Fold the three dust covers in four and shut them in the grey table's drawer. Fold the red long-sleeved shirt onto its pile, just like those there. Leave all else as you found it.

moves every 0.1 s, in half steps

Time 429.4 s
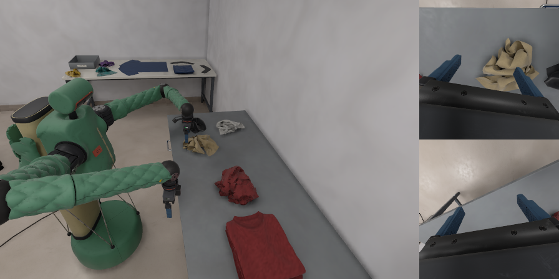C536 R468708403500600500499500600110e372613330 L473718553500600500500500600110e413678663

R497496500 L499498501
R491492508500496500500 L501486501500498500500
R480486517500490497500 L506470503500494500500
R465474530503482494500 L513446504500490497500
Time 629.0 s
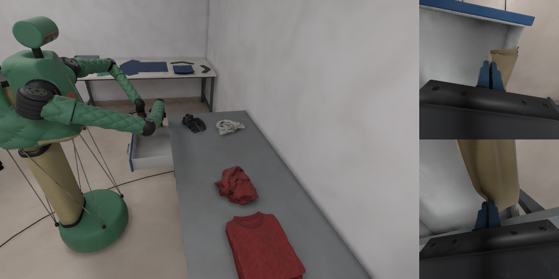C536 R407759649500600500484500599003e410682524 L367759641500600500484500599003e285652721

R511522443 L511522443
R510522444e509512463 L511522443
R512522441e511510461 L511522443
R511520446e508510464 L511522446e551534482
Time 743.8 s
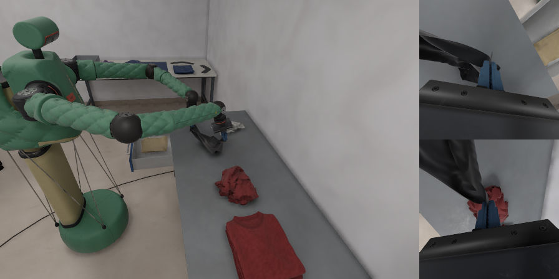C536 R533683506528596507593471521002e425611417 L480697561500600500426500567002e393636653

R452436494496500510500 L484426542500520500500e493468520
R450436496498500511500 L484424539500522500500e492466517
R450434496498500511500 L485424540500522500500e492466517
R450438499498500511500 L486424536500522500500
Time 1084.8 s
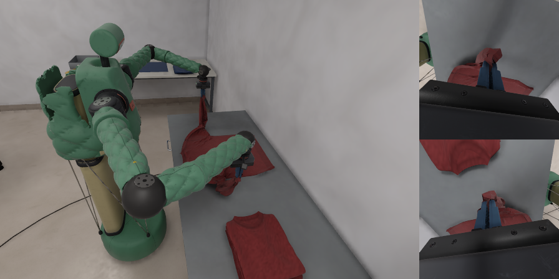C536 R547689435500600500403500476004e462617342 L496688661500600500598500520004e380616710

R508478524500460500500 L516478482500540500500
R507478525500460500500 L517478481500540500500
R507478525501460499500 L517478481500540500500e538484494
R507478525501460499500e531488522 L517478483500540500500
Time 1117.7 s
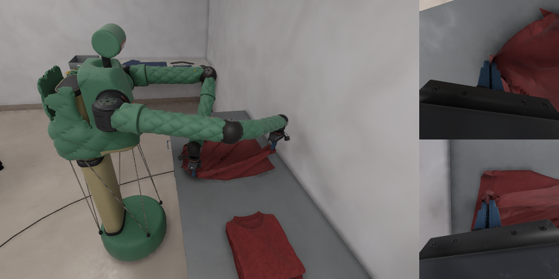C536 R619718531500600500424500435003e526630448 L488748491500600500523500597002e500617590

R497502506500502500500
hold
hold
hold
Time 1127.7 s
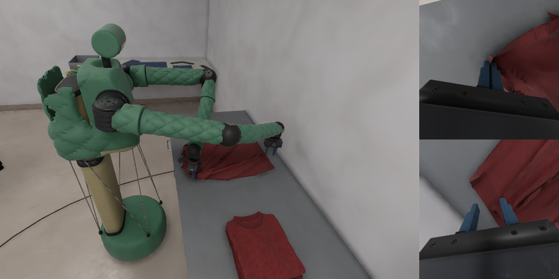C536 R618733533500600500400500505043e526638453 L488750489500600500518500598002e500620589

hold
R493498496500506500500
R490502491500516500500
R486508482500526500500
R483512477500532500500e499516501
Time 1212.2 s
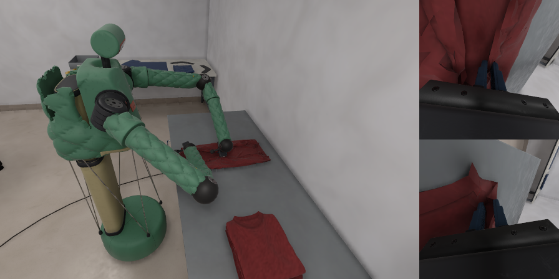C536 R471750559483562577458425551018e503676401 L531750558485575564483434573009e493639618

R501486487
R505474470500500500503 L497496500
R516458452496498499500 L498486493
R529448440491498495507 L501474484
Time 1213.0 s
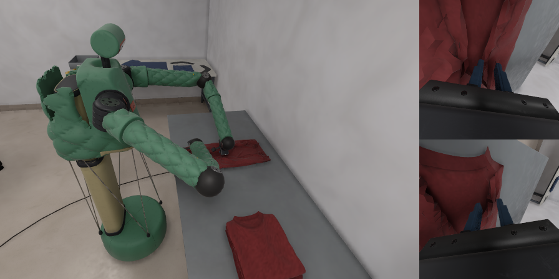C536 R484736541485573567452436560031e506648390 L533742554486576563484436575023e493634617

R571452451471492487500 L523458531477510501500e484472550
R574456453472492489500 L523458537476510500504
R576464460477492490500 L525458538477510501500
R583472467481490491503e509436511 L525458538477510501503
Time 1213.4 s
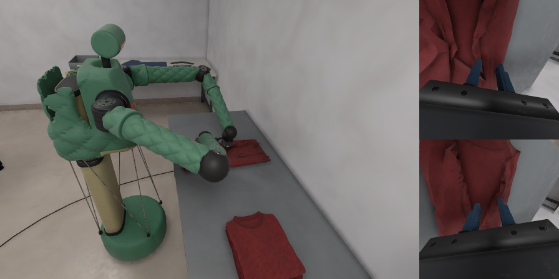C536 R499728532488585552445451567035e508628389 L538734561490585551490448585030e489627630

R593480474483490492500 L528458538476510500500
R594484482484490494500 L526464540477510501503
R595486483484490494500 L528466544477512501500
R593488483485490492503e514480526 L528470544480514501500
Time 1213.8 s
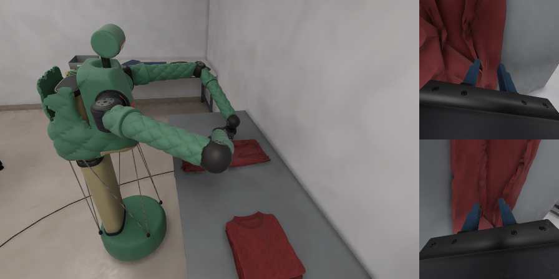C536 R519724527489590542438461568038e510620391 L545726568492593537498463593036e482624643

R594488482485490492500e516482530 L530474548483516501500
R594486482485490492500e516488530 L531478549487518499503
R597488482485490492500e518496534 L533484553489518501500
R595486483485490492503e519496539 L533486551489518501500
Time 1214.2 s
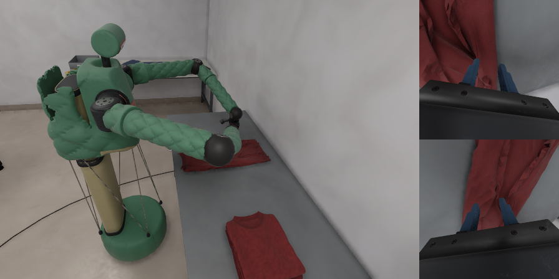C536 R539722523490594532431471566041e512616396 L552722578496596528510472596039e477622652

R595486483485490492500e519496541 L534488552489518501500
R595488483486490495500e521500546 L533490553489518501504e485512519
R597486482484488494500e523504550 L534488555489520501500
R595484483485488492500e523500553 L536484553490520499500
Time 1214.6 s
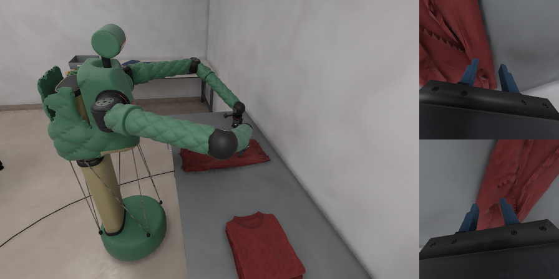C536 R559720519492597522425480563044e515613402 L559720589498598521522480595043e472621658

R595488480485490492500e523502555 L533488553489518501500
R595486483485490492504 L533486553489518501503
R595484483485490492500 L533486553489518501500
R595488483485490492505e522514563 L531490552489520501500
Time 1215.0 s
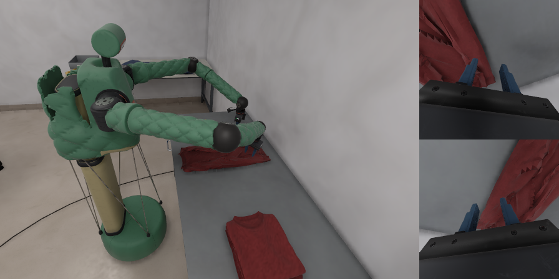C536 R580718515495599511419489558048e518612411 L567718600499599513535488593046e468623663

R595486480485490492500e524512569 L533486551489518501500
R593486483488490492500e524514572 L533486553490518499503
R574486486490492493500 L533486551490518499500
R553490489491494495500 L531488549490518499500
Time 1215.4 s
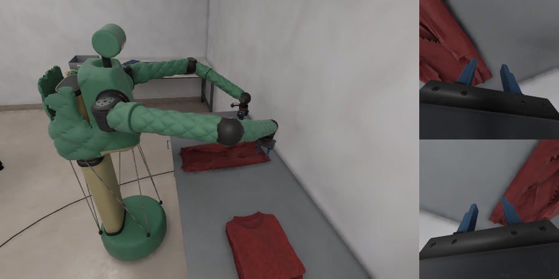C536 R599716512498600503415497553049e521612420 L574717611500600505547495588049e466625666

R528492493 L526488540490516499500
L517492532493512499500
L508492515
hold
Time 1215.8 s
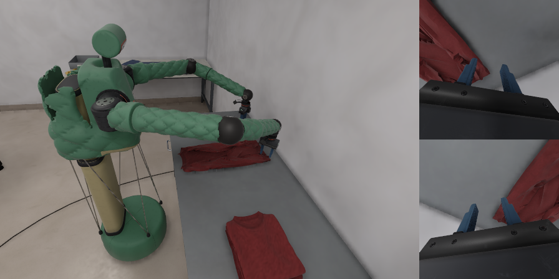C536 R602715511500600500415499552049e522612422 L579715617500600500555500584049e465626667

hold
hold
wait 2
L497496497
R500496497
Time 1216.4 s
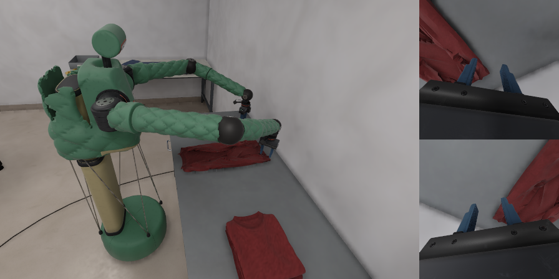C536 R602715511500600500415499552049e522612423 L579715617501600500555500584049e465626667

hold
hold
hold
R501506511500494500500 L507506493499508501500e529514467
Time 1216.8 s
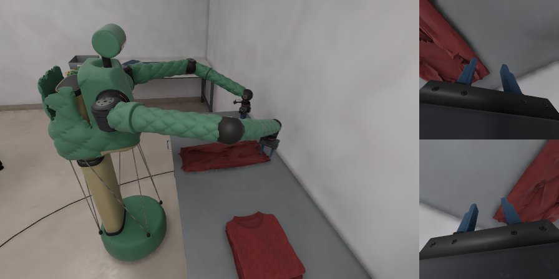C536 R603715511500600500415499552049e522612422 L579715617501600500555500584049e465626667

R506516524500484500500 L516516485499516501500
R514530542500474500500 L528528474499526501500
R518536551500468503500 L535538470499532501500
R517542559500464503500e521560597 L541542467499534501500
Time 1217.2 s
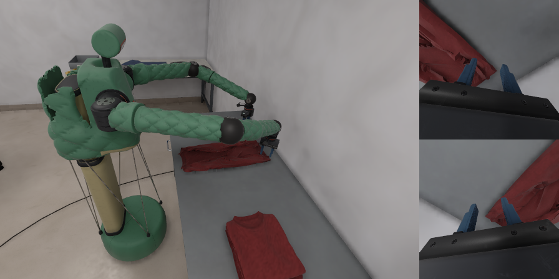C536 R606722520498600500406498535049e524618431 L585722612499600499570502572049e471630660

R519542557501464501500 L539542468499534501500
R517540559500464500500 L539540465499536501500
R517538556500466500497 L536540465500536500497
R517538559501464501500 L539538465500536500500e555548402
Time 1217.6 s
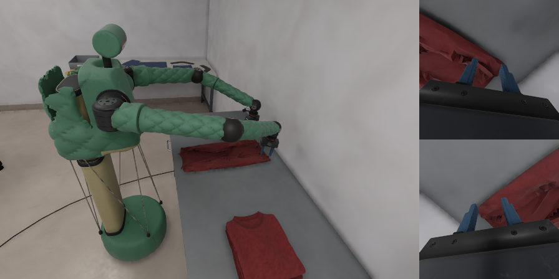C536 R611731532496600500401496510049e526627446 L594731605497600498586504552046e478637649

R519540554500464503500 L538540467499536501500
R519540557500464503500 L541538467499536501500
R516542554500466500500 L536540468499534501500
R512534546500472500500 L530532473500528500500
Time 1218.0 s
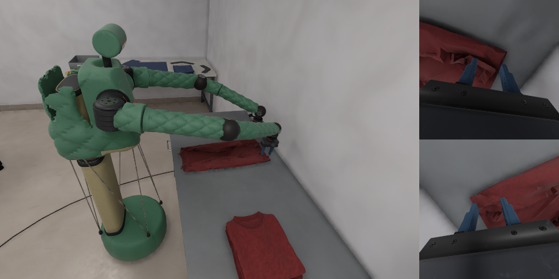C536 R615740543494600499401494485046e526638464 L602740598494600498596506529046e486645633

R509524532500480500500 L520526480500522500500
R502528515500488500500 L508530491
R496540504e477558574 L500538494501504499500
R494544497 L496544499
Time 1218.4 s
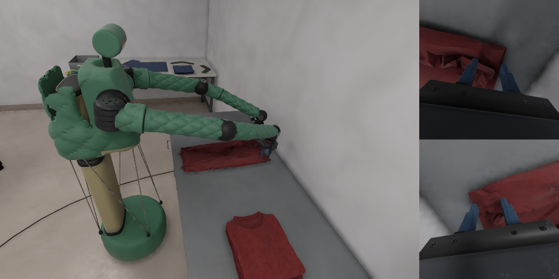C536 R616748546493600499403493478046e524645473 L604748597494600498597506522046e488650625

R499532499 L497534497
R497524500 L497524500
R496518499 L494518500
R496506496 L494508500
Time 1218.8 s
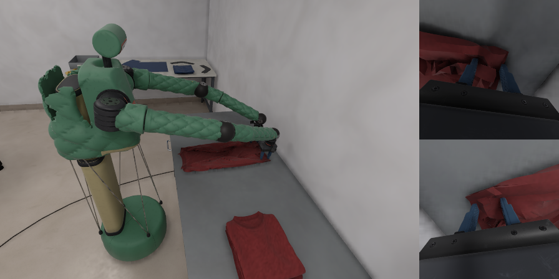C536 R616753547493600499403493478046e523649476 L604753597494600499597506522046e488655622

R496502496
hold
hold
hold
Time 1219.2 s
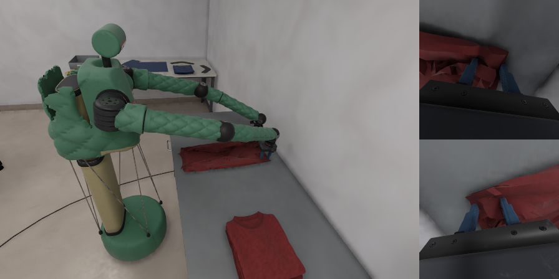C536 R616753547494600499403494478046e523650477 L604753597494600499597506522046e488655621

R493502496500500500493 L494498497500500500493
R488502495500500500490 L491500498500500500490
R488502495500500500490 L490500496500500500490
R488502495499500501490 L489498498500500500490
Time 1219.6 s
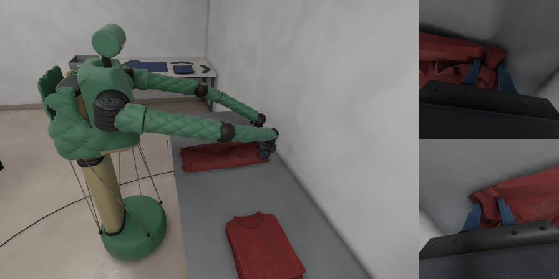C536 R615753546495600500403495478037e523649474 L603754596494600498597506522036e488655622

R487500496499500501490 L489498498e509512465
R486502495499500501490 L487500499500500500490
R486502495500500500490 L489498498
R487500496500502500490 L489500498500500500490
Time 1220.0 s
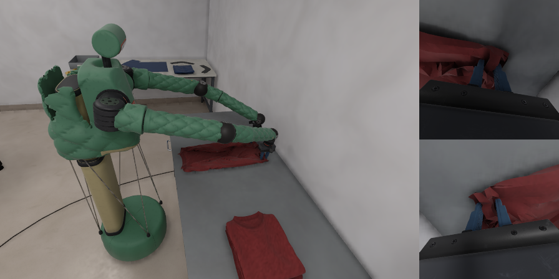C536 R613753546495600500403495478027e524648472 L602754596494600498597506522014e488653625

R487502496499500501490 L490500496
R487502496499500501490 L487500496500500500496
R487502496500500500491 L487500496
R488500495 L489500498500500500497
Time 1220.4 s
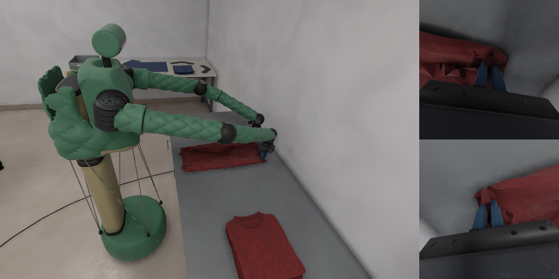C536 R612753546494600500403495478009e524648470 L600754596494600498597506522006e487653627

hold
R494502497 L494500500500500500503
hold
hold
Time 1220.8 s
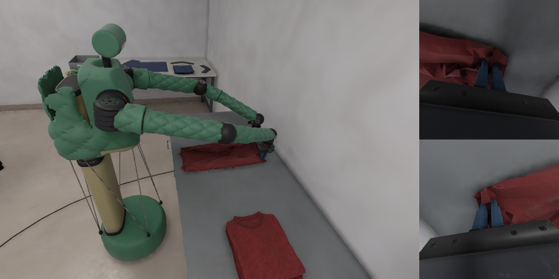C536 R611753545494600500403494478009e524647469 L600754596494600498597506521008e487653628

R496496499500500500500 L496496499
hold
L496496499
R494498497500500500497
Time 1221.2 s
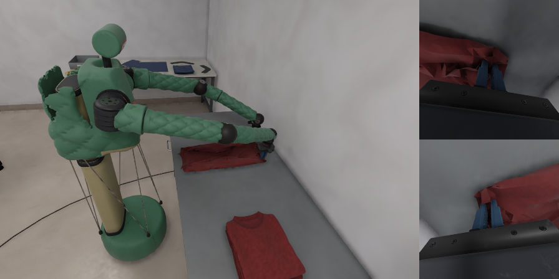C536 R611753545494600500403494478009e524647469 L600753596494600498597506522008e486653628

R494496497500500500508
L496498499500500500497
hold
hold
L497496500500500500509
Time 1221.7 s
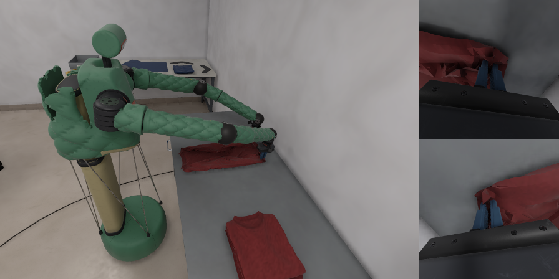C536 R611753545494600500403494478008e524647468 L600753596494600498597506522008e486653628

R499498499500500500512 L497496500500500500512
R501496499 L501494501
R503492500497500500522 L506490503501500501533
R508484500497500503500 L511484502
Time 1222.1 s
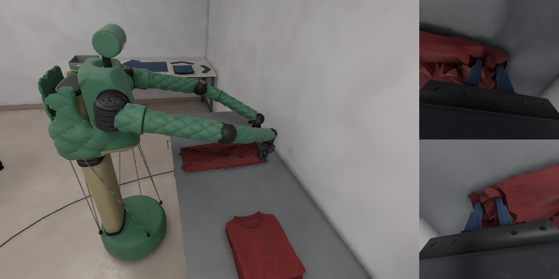C536 R612753545494600499403494478040e524647469 L601753596494600498597507522040e487653627

R514478502496500504518 L516478503502500504518
R514476502497500506500 L516476506500500506500
R510482504 L514480502499500504500
R506488500 L506488503
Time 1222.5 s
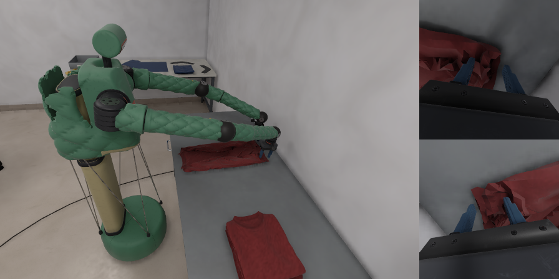C536 R615749546490599498403490478058e523648476 L605750597490600498597510522058e489653620

hold
L496494502
hold
hold
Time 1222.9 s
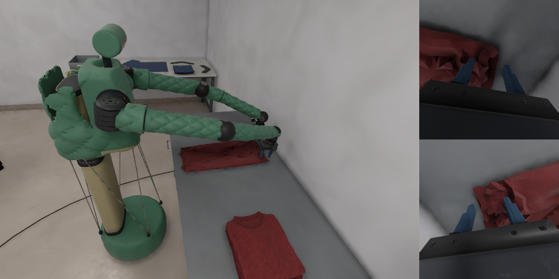C536 R616749546490600498403490478058e523648476 L605749597490600498597510522058e490653619

R496502496499500501500 L493502499500500503500
R493514496497500506500 L489512498500500506500
R491520498499500507500 L487518496499500507500
R491516498499500504500 L491516498
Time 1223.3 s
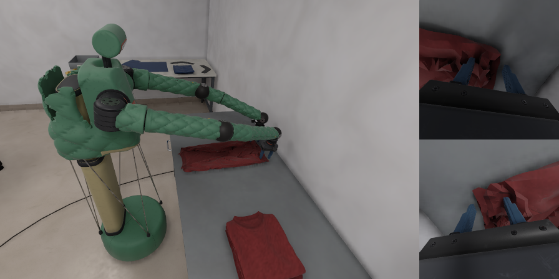C536 R616752546487599497403487478058e522652482 L604752597487599497597513521058e490655615

R491508495 L491508498
hold
hold
hold
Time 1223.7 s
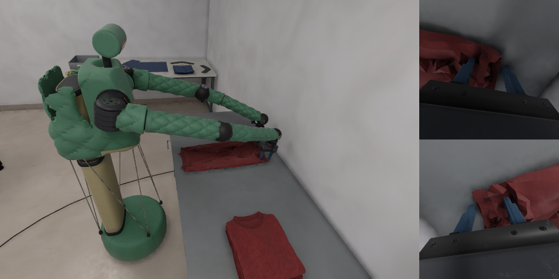C536 R616753546487599497403486479059e521654483 L604754597486599497597514521058e491656614

hold
R490496496500500500493 L493494499500500500493
R487498496499500501500 L491494498
R484498497500500503485 L489496498499500501486
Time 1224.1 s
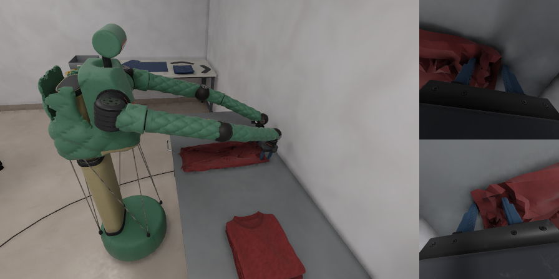C536 R616753546486599497403486479044e521654483 L604754597486599497597514521045e491657614

R481496497499498504500 L486496498500500503500
R481496494499498504492 L484496497499500504492
R481496494499500504500 L484494497499500504500
R483496492499500504493 L483496498499500504493
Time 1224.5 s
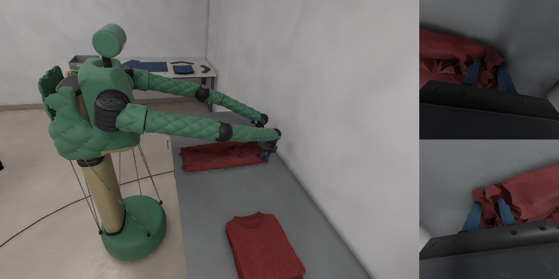C536 R614754546483599496404483478030e521654482 L602754596483598496596517521029e491657614

R483496495499500504500 L484496497
R483496495499500504492 L483496498499500504493
R481496494497500506500 L484494497500500506500
R483496492497500506492 L484496497500500506493
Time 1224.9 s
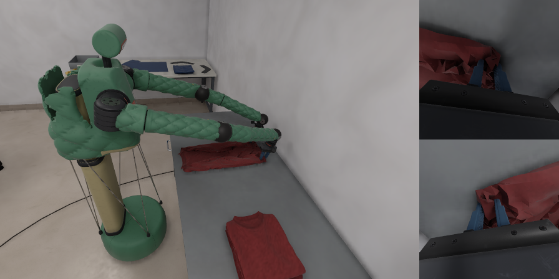C536 R612753545479598495405479478016e521655483 L601754596480598496595521521016e491657613

R483496495499500504500 L484496497499500504500
R483496492499500504494 L483496498499500504493
R483496492 L484496497
R483496492499500501494 L484496497501500501495
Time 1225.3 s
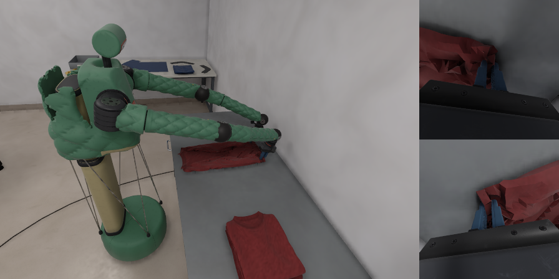C536 R610753545477597495405476478006e520655484 L599754596477597495595523521007e491658613

R485496492500500500494 L486496498500500500495
hold
hold
hold
hold
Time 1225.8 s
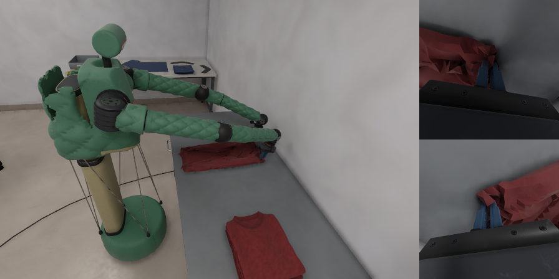C536 R610753545476597495405476478006e521655482 L598753595477597495595524521007e490657615

R490484496500500497500 L491484498501500499500
R488468495501500496500 L489468498
R487446494501500493500e509472487 L486446498503500494500e502476513
R483432495501500493490e512460478 L481432494501500493500e499466526
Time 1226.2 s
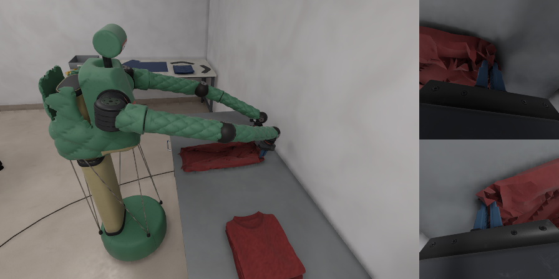C536 R608747544479598495405479478006e523649474 L597747595479598496595521521007e489654622

R478422494501500493500e510458474 L477422496501498493500e496464531
R474424493e507470477 L474426493501498496500e497474519
R473428492501502499500e506470478 L471428493501500496500e495474520
R470432492501502499500 L470432492e494476519
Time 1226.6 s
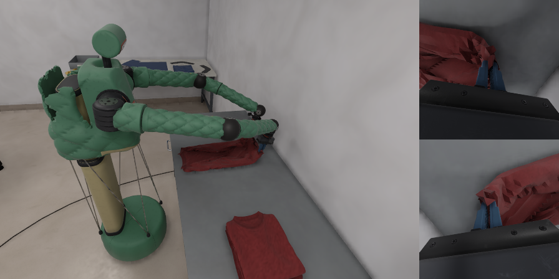C536 R603733543483598496404482479006e526636461 L591733594483599497596517521007e485643636

R468434490501500496500 L467434492500500497500e491476522
R464434489 L464436489500500497500e493476520
R460436488501500499500 L458438490500500497500
R455438487501500496500 L456438490501500496500
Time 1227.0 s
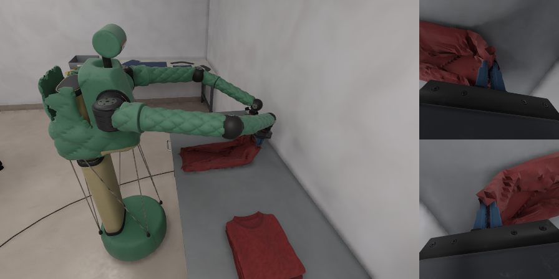C536 R596720541485599497404485478006e527625450 L584721592486599497597515521007e480634646

R453440487501500496500 L454438488501500496500
R453442487501500496500 L453442487501500496500
R450448487501500496500e499476475 L450448487501500496500e488480522
R448450486503500494500e496470472 L448450486500500494500e484478524
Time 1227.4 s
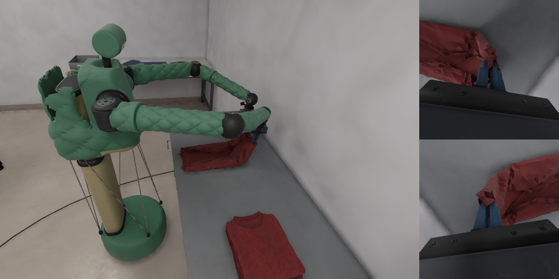C536 R586710539490599497403489478005e525617439 L575710589490599498597511522007e475627655

R445452486503500494500 L445452486501500493500
R445454483501500493500 L443454486501500493500
R442456483501500493500 L442458483501500493500
R441460485501500493500e490476469 L441460485501498493500
